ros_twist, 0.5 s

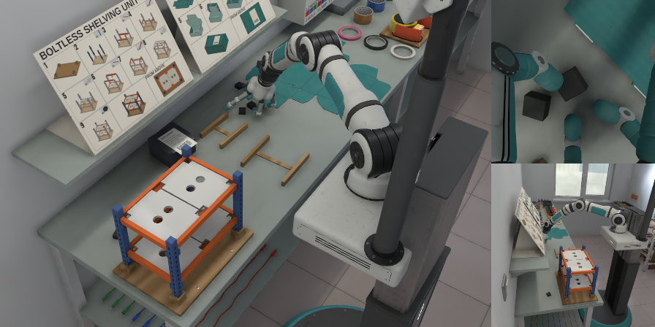R 701 -407 19, 37 -7 -93, -91 18 -38, 40, tips 0 -28 132, 109 -35 133, 16 22 133, -17 22 133, -113 -37 129. Base. Camera -273 1051 1417, 41 -59 -70, -82 -57 1

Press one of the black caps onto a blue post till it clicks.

twist: {linear: {x: 0.021, y: -0.005, z: -0.019}, angular: {x: 0.05, y: 0.24, z: 0.00}}
gripper: {position: 0.040}
thumb: {thumb_x: 0.000, thumb_y: 0.000, thumb_z: 0.000}
index: {index_x: 0.000, index_y: 0.000, index_z: 0.000}
middle: {middle_x: 0.000, middle_y: 0.000, middle_z: 0.000}
ring: {ring_x: 0.000, ring_y: 0.000, ring_z: 0.000}
little: {little_x: 0.000, little_y: 0.000, little_z: 0.000}
cmd_vel: {linear: {x: 0.000, y: 0.000}, angular: {z: 0.000}}
